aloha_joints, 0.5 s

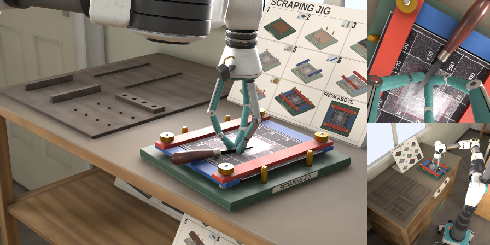R joints 62 86 -70 114 86 -83 -37, 432 -512 49, -2 1 -100, 43 90 0, 6, tips 0 -14 199, 2 5 198, -8 4 199. Torso joints 374. Base. Camera -530 -983 508, 80 49 -36, 52 -85 0
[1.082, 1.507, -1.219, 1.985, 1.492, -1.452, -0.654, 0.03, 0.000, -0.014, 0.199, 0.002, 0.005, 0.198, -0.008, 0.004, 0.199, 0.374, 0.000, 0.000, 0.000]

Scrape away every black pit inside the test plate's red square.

[1.082, 1.410, -1.206, 2.039, 1.445, -1.505, -0.915, 0.00, 0.000, -0.006, 0.198, -0.003, -0.001, 0.196, -0.002, 0.002, 0.197, 0.373, 0.000, 0.000, -0.001]
